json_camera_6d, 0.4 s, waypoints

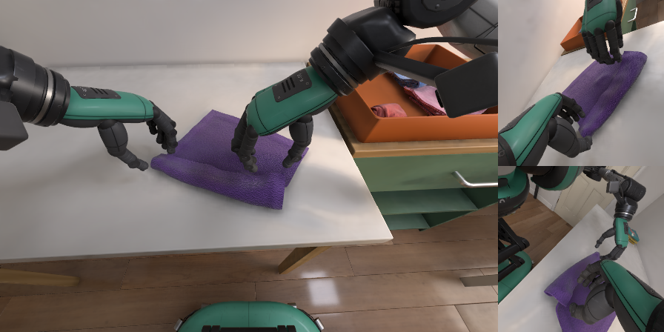R 34 -6 281, 1 60 80, -100 5 -3, 40, tips 15 19 124, 21 74 125, 4 74 125, -12 75 122, -28 77 109. L -165 -20 312, 1 60 80, -65 62 -45, 37, tips 15 -21 125, 21 -72 125, 4 -73 125, -12 -73 121, -28 -75 109. Base. Head 0 32. Camera 1086, 0 -59 -80
{"right": {"position": [0.034, -0.006, 0.281], "rotation": [0.059, 0.800, -0.596, -0.998, 0.054, -0.028], "gripper": 0.040, "thumb": [0.015, 0.019, 0.124], "index": [0.021, 0.074, 0.125], "middle": [0.004, 0.074, 0.125], "ring": [-0.012, 0.075, 0.122], "little": [-0.028, 0.077, 0.109]}, "left": {"position": [-0.165, -0.020, 0.312], "rotation": [0.763, 0.514, -0.393, -0.647, 0.615, -0.450], "gripper": 0.037, "thumb": [0.015, -0.021, 0.125], "index": [0.021, -0.072, 0.125], "middle": [0.004, -0.073, 0.125], "ring": [-0.012, -0.073, 0.121], "little": [-0.028, -0.075, 0.109]}, "base": [0.000, 0.000, 0.000], "head": [-0.001, 0.559]}

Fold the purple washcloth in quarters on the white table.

{"right": {"position": [0.052, -0.047, 0.257], "rotation": [-0.159, 0.787, -0.596, -0.987, -0.126, 0.097], "gripper": 0.040, "thumb": [0.015, 0.019, 0.124], "index": [0.021, 0.074, 0.125], "middle": [0.004, 0.075, 0.126], "ring": [-0.012, 0.075, 0.121], "little": [-0.028, 0.076, 0.109]}, "left": {"position": [-0.160, -0.060, 0.288], "rotation": [0.719, 0.552, -0.421, -0.694, 0.588, -0.415], "gripper": 0.037, "thumb": [0.015, -0.020, 0.124], "index": [0.021, -0.072, 0.125], "middle": [0.004, -0.072, 0.125], "ring": [-0.012, -0.073, 0.121], "little": [-0.028, -0.075, 0.109]}, "base": [0.000, 0.000, 0.000], "head": [-0.001, 0.559]}
